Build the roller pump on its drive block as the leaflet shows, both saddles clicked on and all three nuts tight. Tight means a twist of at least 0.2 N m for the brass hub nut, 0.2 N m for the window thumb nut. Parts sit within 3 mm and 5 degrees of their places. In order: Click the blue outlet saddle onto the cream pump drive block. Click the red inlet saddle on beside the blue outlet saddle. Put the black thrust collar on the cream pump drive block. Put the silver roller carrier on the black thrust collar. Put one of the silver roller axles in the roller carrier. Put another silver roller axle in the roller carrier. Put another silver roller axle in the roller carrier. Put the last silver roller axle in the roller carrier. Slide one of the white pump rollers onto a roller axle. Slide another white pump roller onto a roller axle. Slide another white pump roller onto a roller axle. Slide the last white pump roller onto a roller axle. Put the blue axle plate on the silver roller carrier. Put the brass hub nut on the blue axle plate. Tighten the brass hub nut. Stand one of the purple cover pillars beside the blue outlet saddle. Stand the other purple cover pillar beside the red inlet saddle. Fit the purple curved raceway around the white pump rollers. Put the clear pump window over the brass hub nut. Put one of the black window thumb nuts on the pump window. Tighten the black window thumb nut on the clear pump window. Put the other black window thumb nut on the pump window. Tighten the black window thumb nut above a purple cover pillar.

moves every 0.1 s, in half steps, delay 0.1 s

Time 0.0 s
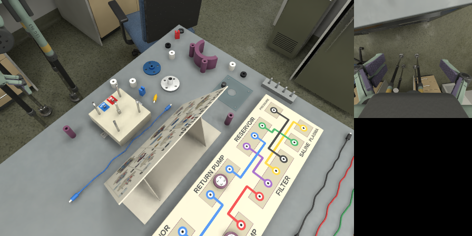C561 R360667360500600500423500436120e272625364

hold
B500502501
B501508505
B501516511
B502525516
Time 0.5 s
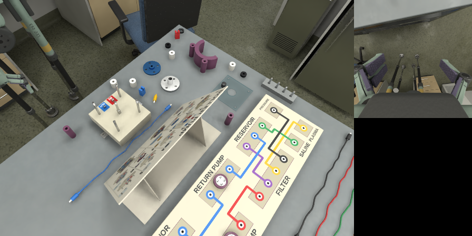C561 R362667361500600500424500435120e273625364

B502531520
B502536522
B502538524
B502539525
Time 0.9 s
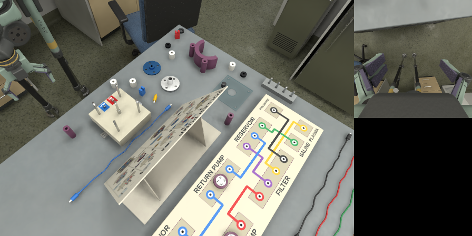C561 R380667374500600500428500431120e289625371

B502539526
B502536524
B502531520
B502525516
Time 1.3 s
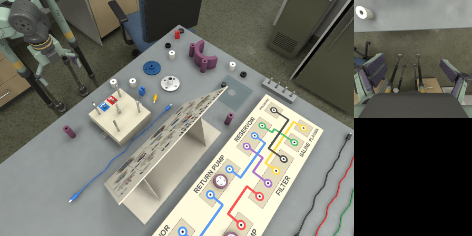C561 R398667390500600500432500426120e310625381

B501518511
B501510507
hold
hold
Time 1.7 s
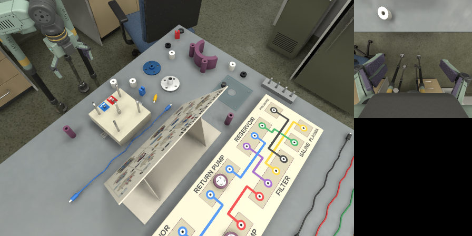C561 R407667399500600500435500424120e320625387

hold
hold
hold
R510500498500506500460
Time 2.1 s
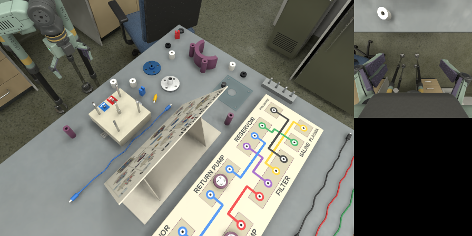C561 R407667398500600500435500424120e320625387

R520500496500514500460
R536500494500522500460
R549502493500530500460
R555500492500534500460e553482487
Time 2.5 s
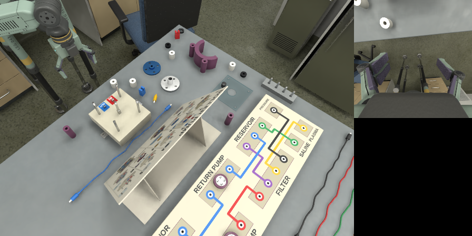C561 R413667397500600500427500432105e324623387

R557500492500536500460e558500478
R556502490499536498460e558514474
R557502492499536498460e559514476
R557500492500536500460e557500485
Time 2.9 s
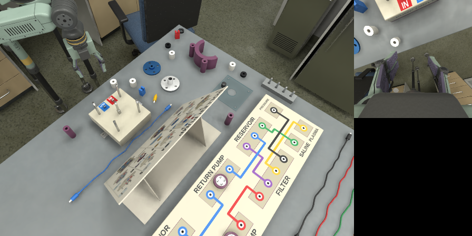C561 R425667395500600500411500454069e336621382

R557500492500536500500e554488495
R556500490499536498500e553496493
R557500492499536498500e556510488
R557502492499536498500e555504492
